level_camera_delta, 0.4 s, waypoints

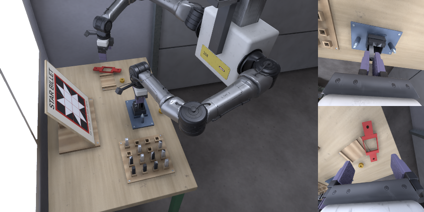R -237 895 1179, 0 100 0, 11 0 99, 94. L -31 907 848, 0 100 0, -28 0 96, 12. Camera 1034, 5 75 66, 100 -7 0

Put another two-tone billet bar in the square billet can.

R500500500 L499537497500500500497
